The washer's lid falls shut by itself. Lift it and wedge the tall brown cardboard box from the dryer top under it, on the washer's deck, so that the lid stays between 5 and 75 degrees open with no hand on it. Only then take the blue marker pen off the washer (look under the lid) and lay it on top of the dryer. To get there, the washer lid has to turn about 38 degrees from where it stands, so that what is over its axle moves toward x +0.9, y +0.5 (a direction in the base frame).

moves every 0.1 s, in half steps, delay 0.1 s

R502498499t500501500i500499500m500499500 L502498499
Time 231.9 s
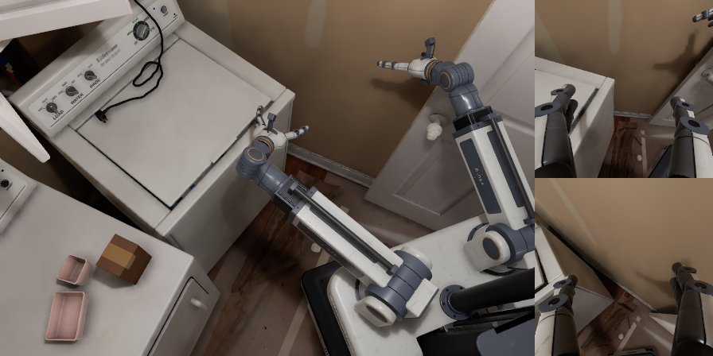C567 R605760456475565572597512522126t500425646i512574647m488574647e628727389 L510770408536549579592496460126t500575645i512426647m488426647e507741344

R493498499502496499500t500509500i500491500m500491500 L493496492500496500500
R480498505506492494500t500512500i500488500m500488500 L480496481500492500500
R461500508510486490500t500511500i500489500m500489500 L463494466500484500500
R445502513513480486500t500508499i500490499m500490499 L446494453500478500500
R433504512516474484500t500507500i500489500m500489500 L433492439499472503500
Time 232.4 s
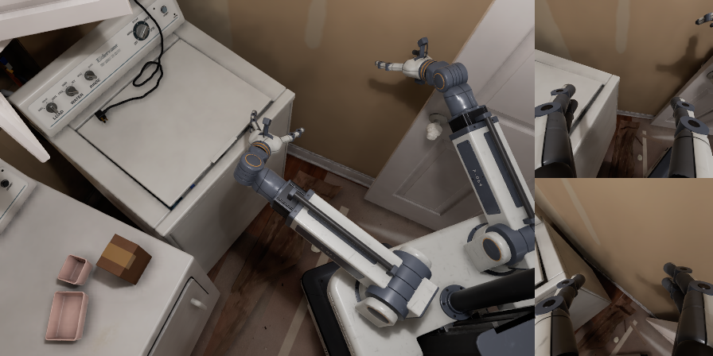C567 R600761457473563573595506530107t500437646i512561647m488561647e626727390 L505770404530549582595496468126t500575645i512426647m488426647e506741340

R425502510520472482500t500506500i500489500m500489500 L429492430499470503500
R419504507520472482500t500506500i500488500m500488500 L426492429500468500500
R416506506520470482500t500507500i500489500m500489500 L421492432500468500500
R416508501520470482500t500507500i500489500m500489500 L420492435498470501500
R416510497520470482500t500508500i500488500m500488500 L420492435499470503500
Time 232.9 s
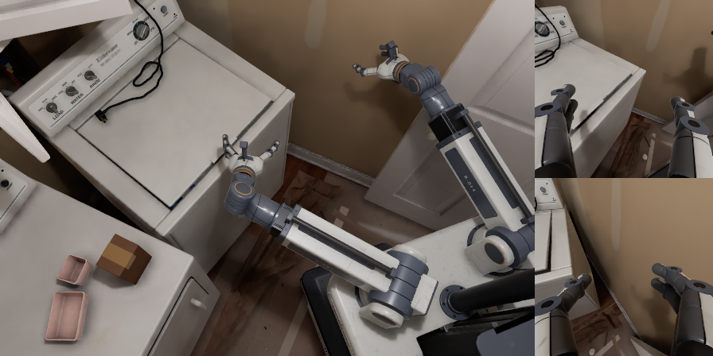C567 R577763460464556575583482554079t500448646i512544647m488544647e611733392 L482768385505550587600496497126t500575645i512426647m488426647e502740321

R415512493520470482500t500509500i500488500m500488500 L421494432498470501500
R413514489520470482500t500509500i500488500m500488500 L422494431500470500500
R413514485521470481500t500509500i500488500m500488500 L426496429500470500500
R414516482520470482500t500509500i500488500m500488500 L428498426499470503500
R414518477520470482500t500512500i500487500m500487500 L431500422499470503500
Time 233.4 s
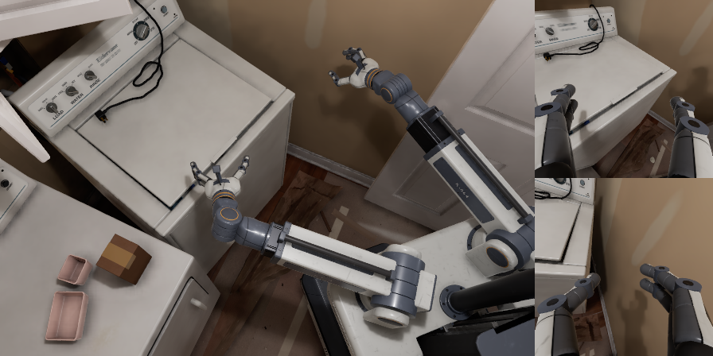C567 R554767457453549573561459567049t500460646i512527647m488527647e597738392 L462768367482550585597497523126t500575645i512426647m488426647e497739308

R414520473520470482500t500512500i500488500m500488500 L433500421499468503500
R413524468519470480500t500512500i500494500m500494500 L435504422498468501500
R415524467519472480500t500513500i500495500m500495500 L437506421498468501500
R415526463520472482500t500513500 L438508418500466500500
R417528459520470482500t500503499i500495499m500495499 L441510416500466500500
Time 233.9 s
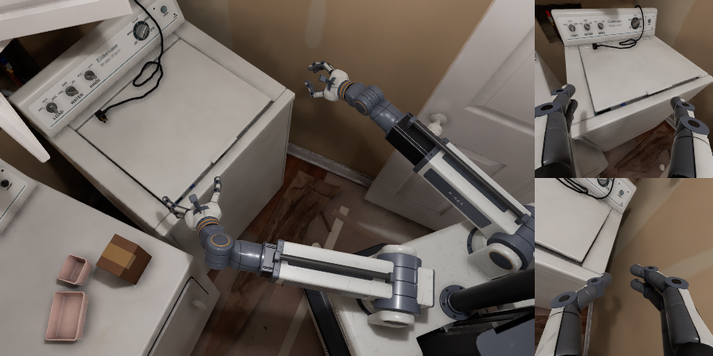C567 R533773451444547569537440571022t500476646i512516647m488516647e586744390 L446769349461550577589498546126t500575645i512426647m488426647e494740299

R419532454520470482500t500509496i500491497m500491497 L445512414498466501500
R420532451520470482500t500504499i500498499m500498499 L447516415499466503500
R420534448519470480500t500503500i500503500m500503500 L451520413499464503500
R423536445519470480500t500500502 L454524411498464501500
R425540441519470480500 L457526412498462501500
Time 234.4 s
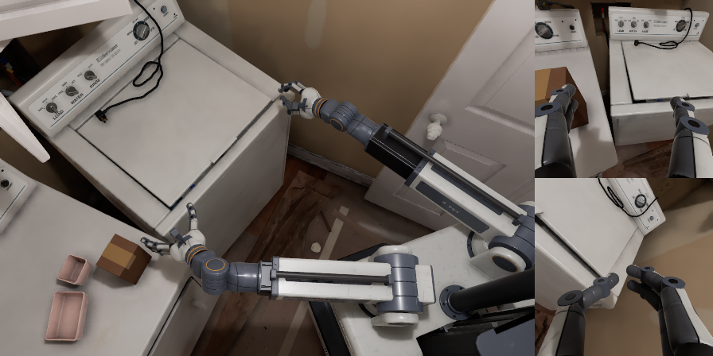C567 R512782439435546561507424565011t500484645i512513646m488513646e572751385 L431774326439550562571499571126t500575645i512426647m488426647e493743289

R429540439520470482500 L460532412498462501500
R430542436520470482500 L461534419498466501500
R433544434519470480500 L463530427498470501500
R436546431519470480500 L468524442498476501500
R439548429517470481500 L476518458498482501500
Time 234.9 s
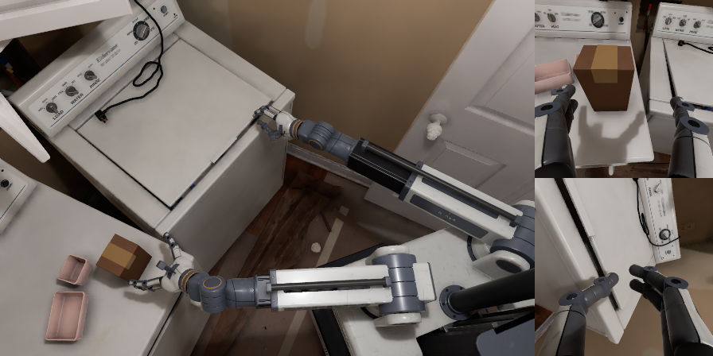C567 R493793422429548551477416549014t500484646i512515646m488515646e558760378 L420783305424550541548500588126t500575645i512426647m488426647e492750282

R445548430518472483500 L486510476500490500500
R452544435516474484500
R462536445513478486500 L501496497
R471528457510484490500
R484518472506490494500
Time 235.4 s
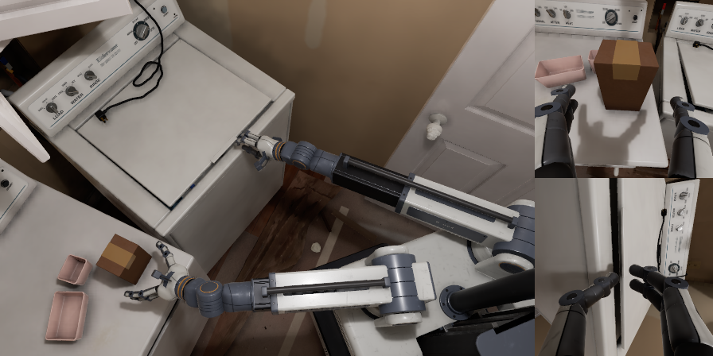C567 R479806405426553541455415528014t500484646i512515646m488515646e546769368 L417785301422550537542500591126t500575645i512426647m488426647e490752280

hold
R502498499
R502496499500500500500
hold
hold
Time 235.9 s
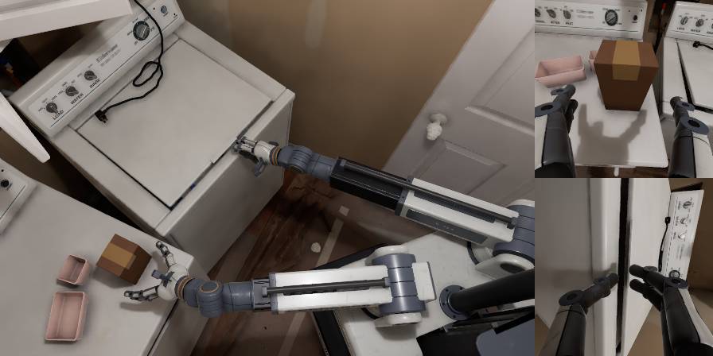C567 R478807403425553540454415526014t500484646i512515646m488515646e546769367 L417785301422550537542500591126t500575645i512426647m488426647e490752280

hold
hold
R503496501
R505494502 L504494500
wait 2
L503496501
hold
R500498500 L501498502
R491504508 L488506507
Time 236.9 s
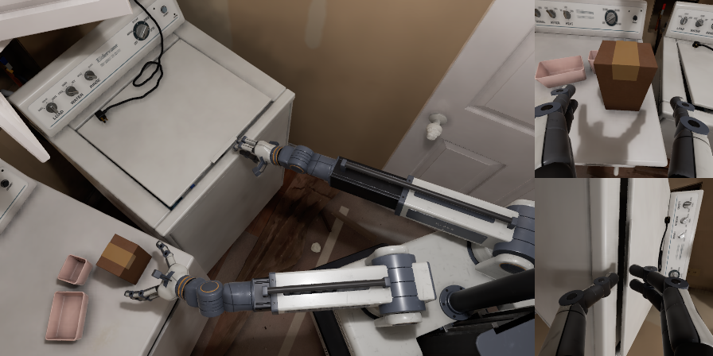C567 R478806404425553540454415526014t500484646i512515646m488515646e546769367 L417784301422550537542500591126t500575645i512426647m488426647e490752280

R481510515 L473516513
R474512524 L458524519
R473512525 L451530523
R476508523 L446534526
R479504519 L448534527500502500500t500496500i500504500m500504500
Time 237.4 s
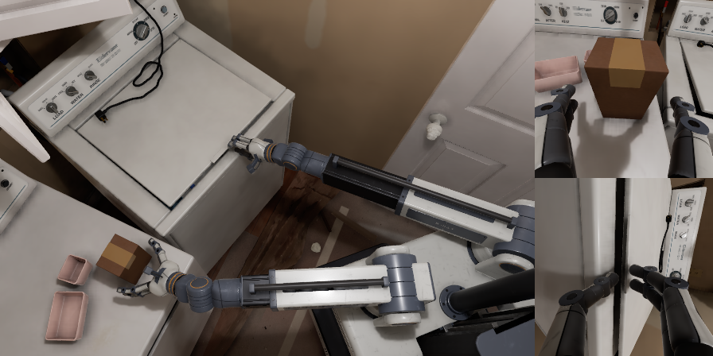C567 R473809408425553540454415526014t500484646i512515646m488515646e541771371 L409789304422550537542500591126t500575645i512426647m488426647e482756283

R482500517 L457528522t500488500i500512500m500512500
R485498513t500504500i500497500m500497500 L468518516t500488500i500512500m500512500
R493496508t500505500i500496500m500496500 L484508509t500490500i500511500m500511500
R496492505 Lt500493500i500511500m500511500
Rt500506499i500496500m500496500 Lt500494500i500511500m500511500
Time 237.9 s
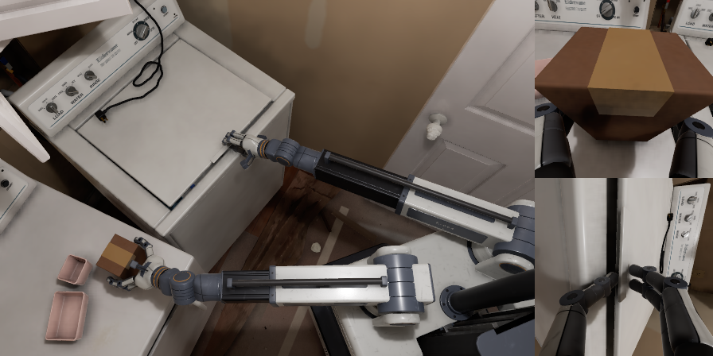C567 R469810411426554540453416526011t500485646i512513646m488513646e536772375 L399796309422550537543500590105t500562646i512440647m488440647e471762286

R494492506t500507499i500496500m500496500 Lt500494500i500511500m500511500
Ri500496500m500496500 Lt500494500i500511500m500511500
Rt500508499i500496500m500496500 Lt500498500i500499500m500499500
Ri500495500m500495500 Lt500495501i500504500m500504500
R494494506t500509498i500501500m500501500 Lt500485501i500511500m500511500
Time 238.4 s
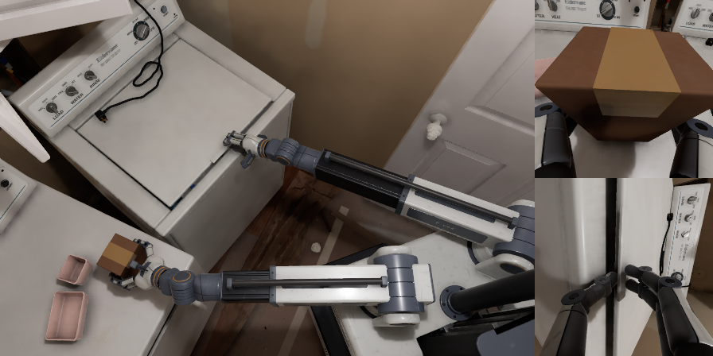C567 R469809411426554540453416527007t500484648i512508647m488508647e536772375 L399796309422550537543499590092t500557646i512448647m488448647e471762286

Rt500510498i500501500m500501500 Lt500478501i500518500m500518500
Rt500511498
Rt500507497i500498499m500498499 Lt500475499i500521499m500521499
Rt500511495i500494498m500494498
hold
Lt500477499
hold
R497494504
R501494502
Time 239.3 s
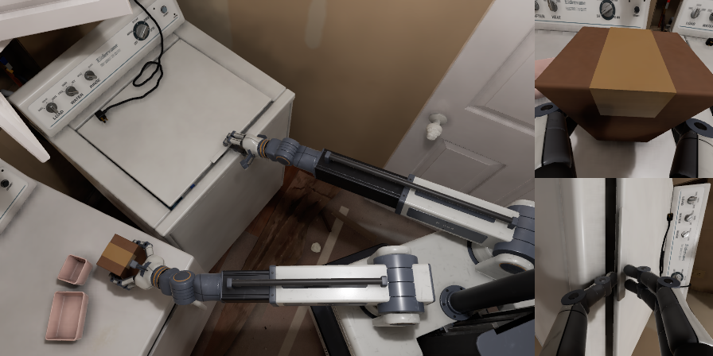C567 R469809411426554540453416527006t500484647i512508646m488508646e536771375 L399796309422550537543500590088t500555646i512450647m488450647e471761286

hold
L503494501
Rt500512496i500494498m500494498 L504480503
Rt500513495 L509464508
R499482503t500514495i500493497m500493497 L529464532501502502500
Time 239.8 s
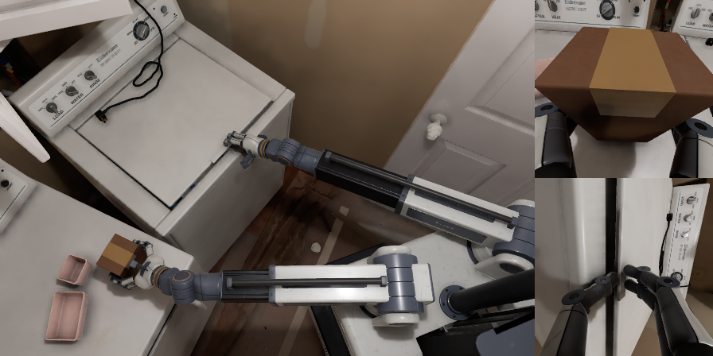C567 R469809411426554540453416526005t500485647i512507646m488507646e536772374 L399795309422550537543500590088t500555646i512450647m488450647e471761286

R497468504 L553474557501504502500
R496444505499500503500t500516494i500493497m500493497 L568486576500506500500
R494420506498502505500t500520492i500497499m500497499 L573492581500506500500
R490402510t500522490 L575496584500506500500
R485392513497502504500t500523490i500498499m500498499 L575498584500506500500
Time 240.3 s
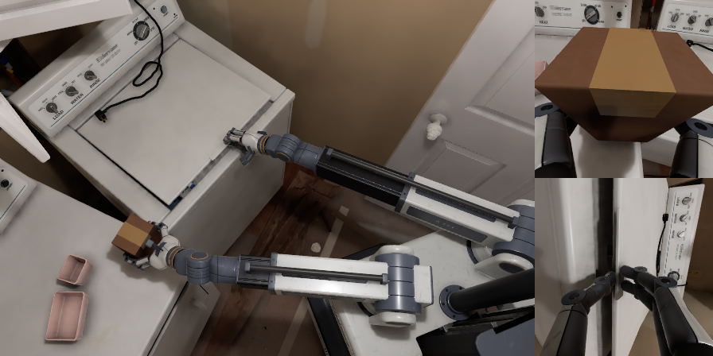C567 R469800411426554540454416528002t500483648i512502645m488503645e536762375 L413791326423550540546500589088t500555646i512450647m488450647e486757300

R480386518497502504500i500497499m500497499 L574498587500508500500
R477386520498504505500i500496498m500496498 L570498587500508500500
R472388523t500523490i500495498m500495498 L562498594500506500500
R469392527498502505500t500523489i500492496m500492496 L555498598500506500500
R467402528498502505500t500524489i500491496m500491496 L552498601502506499500
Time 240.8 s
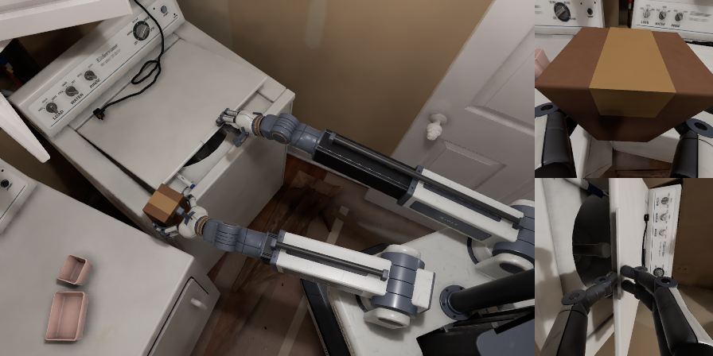C567 R465778415426555540455416531002t500484647i512503645m488503645e532744378 L429791346425550544550500586088t500555646i512450647m488450647e498757312

R468416525t500525488i500490495m500490495 L553498599502506499500
R473436522501502506500t500526488 L557498597500506500500
R478454517t500527487i500489494m500489494 L560500595500506500500
R485470513i500488494m500488494 L564500593500506500500
Rt500528486i500487493m500487493 L567500591502506499500
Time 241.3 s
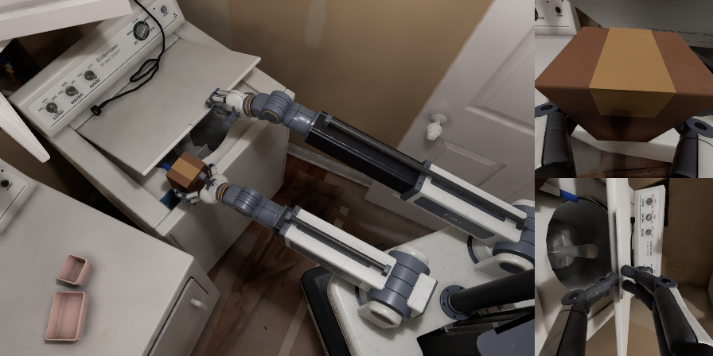C567 R459760419426555539456417534003t500484647i512504646m488504646e526729383 L444791374428550547555500584088t500555646i512450647m488450647e510757333

L572500588502506499500
L575502584500506500500
L571502586500506500500
L568500588502506499500
L564498593
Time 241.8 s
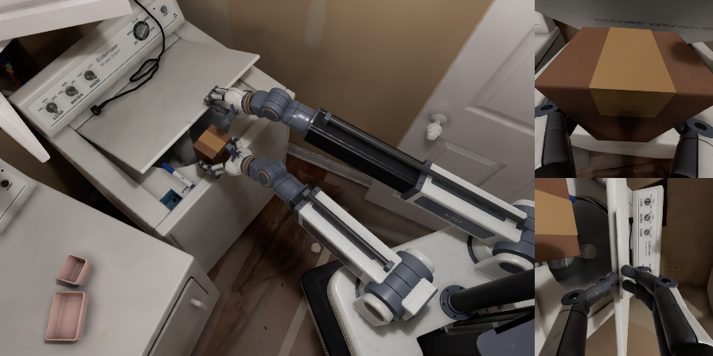C567 R459760419426555539456417534003t500484647i512504646m488504646e526729383 L462792397430550551559500581088t500555646i512450647m488450647e522758349

L560498595500504500500
L552498597500506500500
L547500595
L539500593
L532500590500502500500
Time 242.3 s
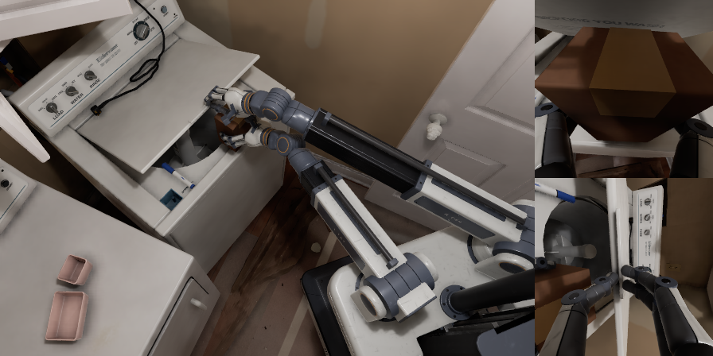C567 R459760419426555539456417534003t500484647i512504646m488504646e526729383 L476793421432550553561500579088t500555646i512450647m488450647e530759369

L526500586
L522502580
L516500565
L509500545
L507498524
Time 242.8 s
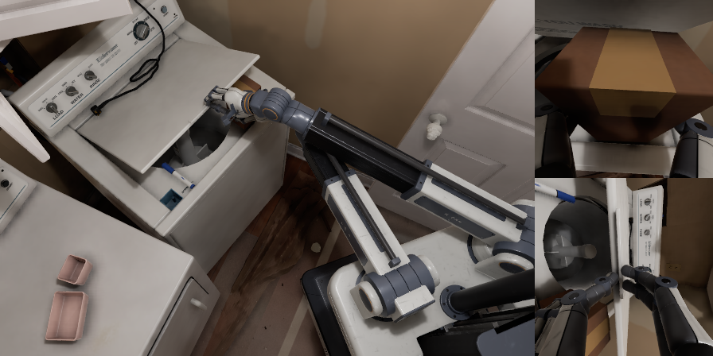C567 R459760419426555539456417534003t500484647i512504646m488504646e526729383 L481793441432550553562500579088t500555646i512450647m488450647e532760387

hold
hold
hold
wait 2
L499498498
L497498499
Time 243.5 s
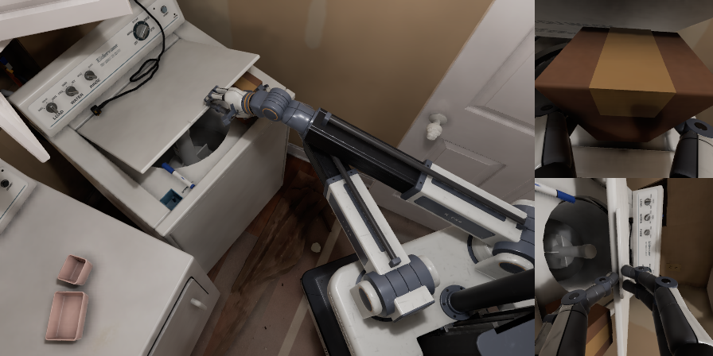C567 R459760419426555539456417534003t500484647i512504646m488504646e526729383 L481794443432550554562500579088t500555646i512450647m488450647e532760387

hold
hold
hold
L502506499
L502514499
L500520500
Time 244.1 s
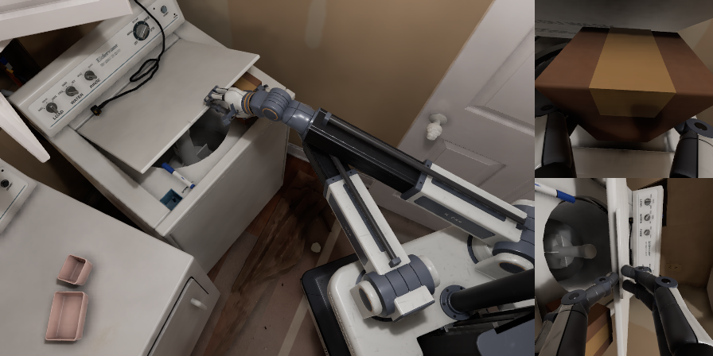C567 R459760419426555539456417534003t500484647i512504646m488504646e526729383 L481795443432550554562500579088t500555646i512450647m488450647e532761388

L499520498
L499520498
L502516499t500482500i500516499m500516499
L502508499t500494500i500505500m500505500
Lt500501500i500499500m500499500
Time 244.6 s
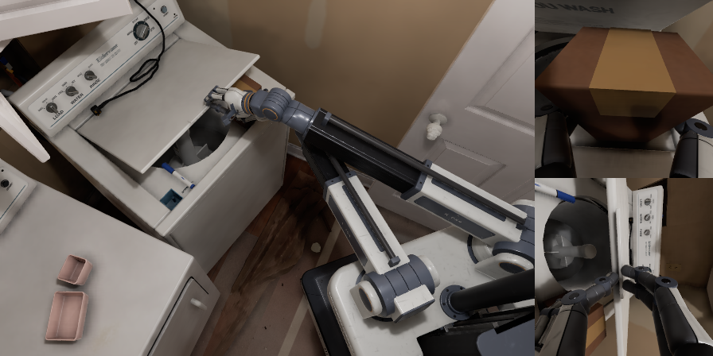C567 R459760419426555539456417534003t500484647i512504646m488504646e526729383 L481800443432550554562500579088t500555646i512450647m488450647e532765388

Lt500502500i500498500m500498500
L500500500t500503500i500497500m500497500
Lt500503500i500496500m500496500
Lt500511500i500487500m500487500
Lt500512501i500483500m500483500
hold
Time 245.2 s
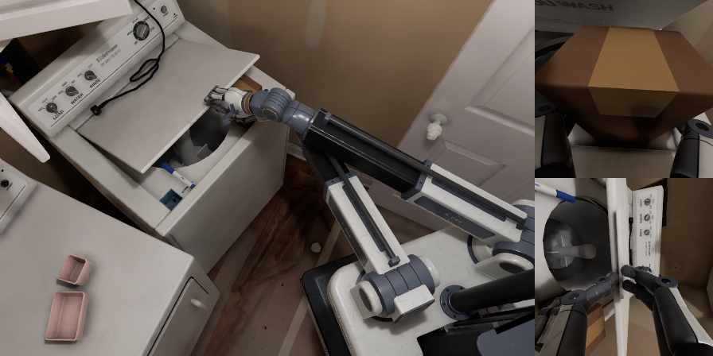C567 R459760419426555539456417534003t500484647i512504646m488504646e526729383 L481800443432550554562500579107t500564645i512440647m488440647e532765388

Lt500506500
hold
hold
hold
hold
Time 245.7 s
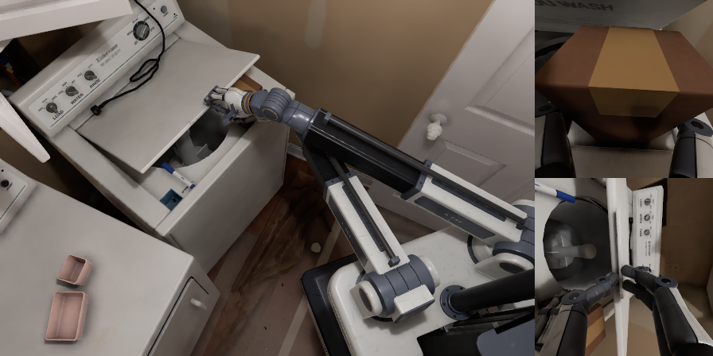C567 R459760419426555539456417534003t500484647i512504646m488504646e526729383 L481800443432550554562500579126t500573646i512429647m488429647e532765388

L503498496t500499500
L514502488
L528508477t500495500i500504500m500504500
L546514463t500488500i500512500m500512500
L554518449
L534516430497502502500t500491500i500511500m500511500
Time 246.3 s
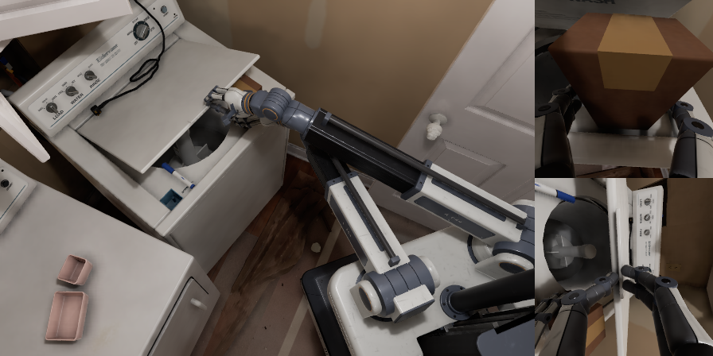C567 R459760419426555539456417534003t500484647i512504646m488504646e526729383 L486802439432550554562500579117t500568646i512434647m488434647e537766383

L501512417494504501500t500494500i500511500m500511500
L463504413492506502500t500495500i500511500m500511500
L435500417489506501500t500495500i500511500m500511500
R493494504 L422496422488506502500t500493500i500511500m500511500
R493496504 L420494423489506504500t500492500i500511500m500511500
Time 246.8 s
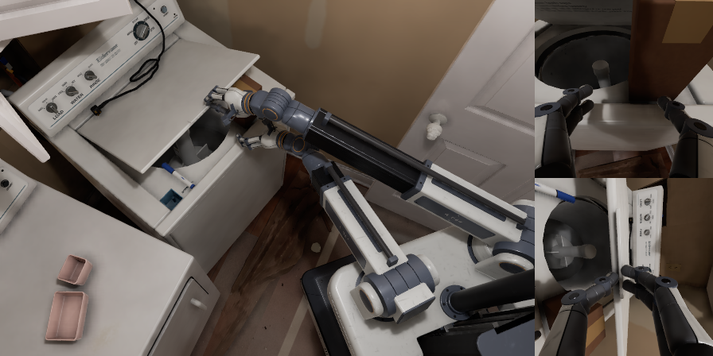C567 R459760419426555539456417534003t500484647i512504646m488504646e526729383 L484805419433552554565505576088t500556646i512451647m488451647e536767364

R500508500 L421494421490506503500t500491500i500511500m500511500
R504522495504500503500 L421494421490506503500t500491500i500512500m500512500
R509534492 L422494422489506504500t500491500i500512500m500512500
R509534492505498504500 L422494422489508504500t500492500i500511500m500511500
R506528494 L421494421489508504500t500490500i500506500m500506500
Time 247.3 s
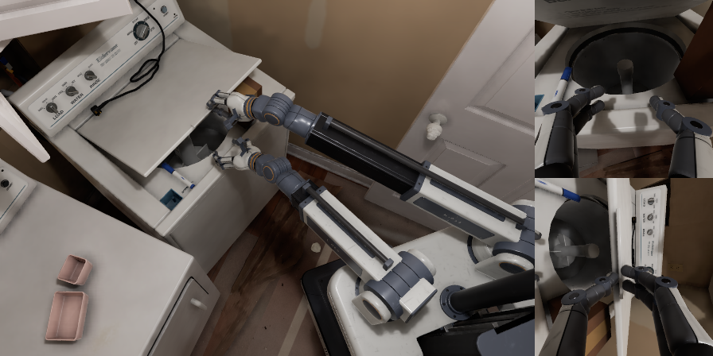C567 R461765418426555539456417534002t500484647i512504645m488504645e527733381 L464804399435555552569514571060t500544646i512467647m488467647e520765348

R503518496 L422494422489506504500t500489500i500504500m500504500
R500510500 L427496427490506503500t500488500
R500506500 L433496434490506503500t500495499i500505499m500506499
L450494448493504504500t500497500i500501500m500501500
R497500502 L467496466495502503500t500497500
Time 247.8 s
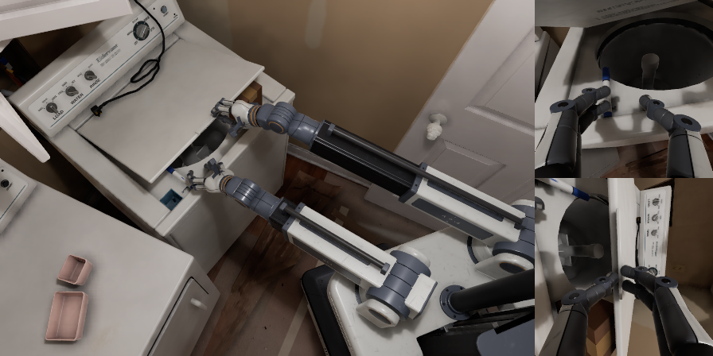C567 R463770416426554539456416532002t500485647i512504645m488504645e530738380 L443803378437558551573522565037t500529646i512475647m488476647e501763333

L483498482t500497500
L494498494i500499500m500499500
hold
hold
hold
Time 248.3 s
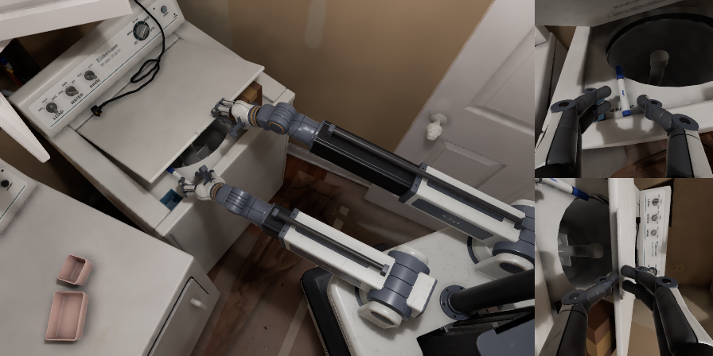C567 R463770416426554540456416532002t500485647i512504645m488504645e530739380 L440803375437559551573524564035t500527646i512475647m488475647e500762331

hold
hold
L501498502
hold
hold
hold
R500498500500500500500
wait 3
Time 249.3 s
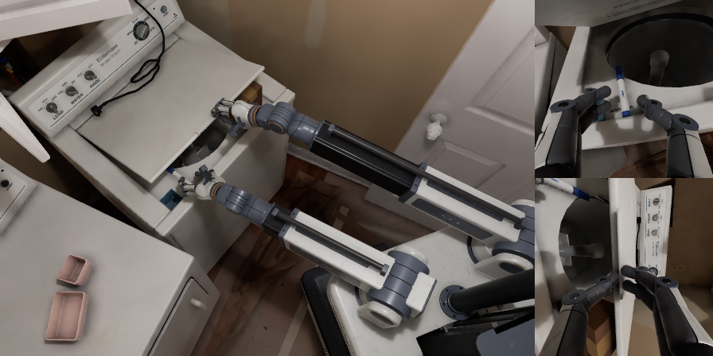C567 R463771416426554539456416533002t500485647i512504645m488504645e530738380 L440803375437559551573524564035t500527646i512475647m488475647e500763331

R502498499500500500500
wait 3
Rt500519492i500490496m500490496
Rt500506498i500497499m500497499
Rt500499500i500501500m500501500
Rt500498500i500502500m500502500
Rt500496500i500504500m500504500
Rt500495500i500506500m500506500
Rt500491499i500511501m500511501
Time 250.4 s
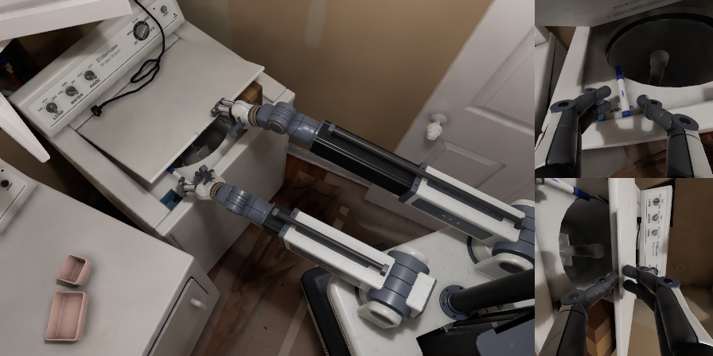C567 R463771416426555539456417533005t500484647i512506645m488506645e530738379 L440803375437559551573524564035t500527646i512475647m488475647e500763331

Ri500510501m500510501
Rt500494499i500508501m500508501
Rt500500499
R505494497t500504499
R515486494502500503500t500504500i500501500
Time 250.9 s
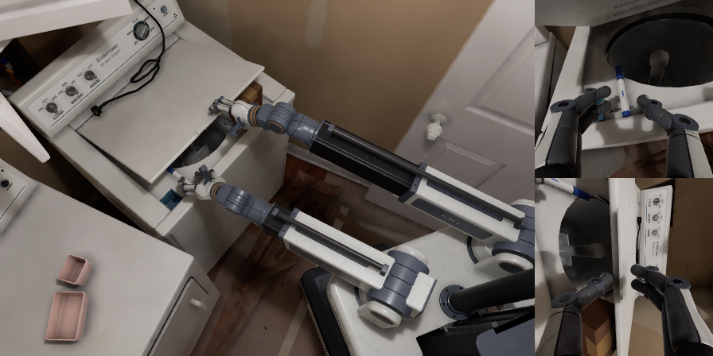C567 R463771416426555539456416533025t500476645i512518647m488518647e530738379 L440803375437559551573524564035t500527646i512475647m488475647e500762331

R530478488t500496500i500507500m500507500 L501498502
R556472485t500486500i500516500m500516500 L494506506
R578472488t500478500i500523500m500523500 L485514513
R597482501496500500500t500474500i500527500m500527500 L473524522500498500500
R605498512493498499500t500473500i500529500m500529500 L468530525
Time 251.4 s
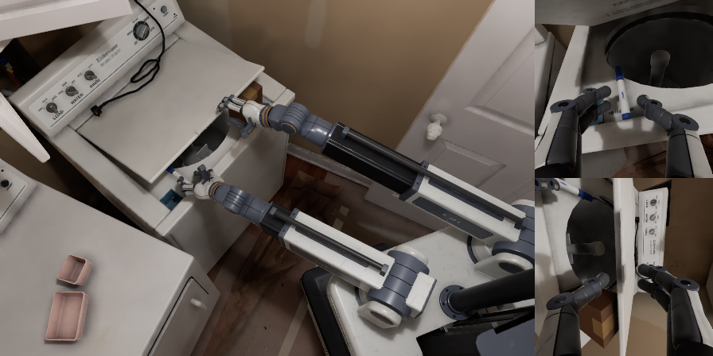C567 R473766414425553540457415532046t500467645i512531647m488531647e540735376 L438805376437559551573524564035t500527646i512475647m488475647e498764333

R610504516493498499500t500472500i500529500m500529500 L470530524
R610506512494498501500t500477500i500523500m500523500 L473526522
R604506506494500501500i500515500m500515500 L479522519500498500500
R592506504493500499500t500494500i500509499m500509499 L483518514
R569502500t500495499m500505499 L485514511
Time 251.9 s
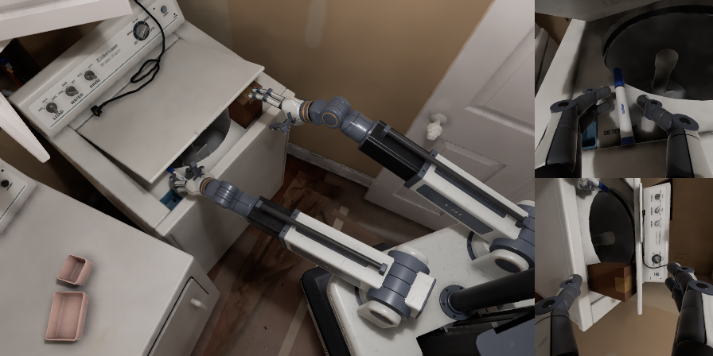C567 R500767416424555536457417536122t500430646i512569647m488569647e566736379 L430813383436559550572523565035t500527646i512475647m488475647e490771339

R547500499497498499500 L489512509
R524500498t500497500 L494506506
Ri500501500
hold
Lt500496500i500505500m500505500
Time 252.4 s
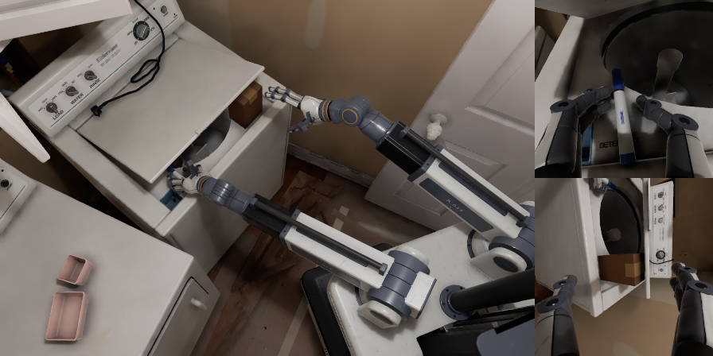C567 R510768416424556534457418538126t500425646i512574647m488574646e575736379 L428816385436559550572523565034t500526645i512475647m488475647e487773341

hold
Lt500495500i500505500m500505500
Lt500496500i500506500m500506500
Lt500496500i500505500m500505500
Lt500496500i500506500m500506500
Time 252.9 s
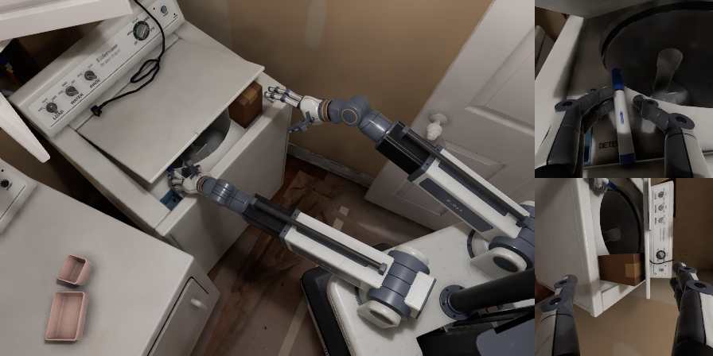C567 R510768416424556534456418538126t500425646i512574647m488574646e575736379 L428816385436559550572523565022t500520645i512481647m488481647e487773341

Lt500496501i500506500m500506500
Lt500496501i500506500m500506500
Lt500495500i500506499m500506499
Lt500494500i500506500m500507500
Lt500499499i500505500m500502499
